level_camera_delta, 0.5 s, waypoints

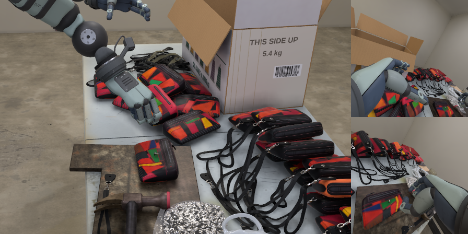R -36 524 897, 24 96 10, 67 -9 -73, 8, tips 15 25 91, 15 54 91, 5 36 62, -8 33 55. L -103 412 1245, 33 24 -91, -94 8 -32, 81, tips 13 10 103, 18 -89 104, 3 -89 105, -11 -90 102. Camera 653, 2 49 87, 100 -4 0

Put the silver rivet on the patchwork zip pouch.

R475470488507500483499t500499500i500499500m500500500r500500499 L500500500500500500500
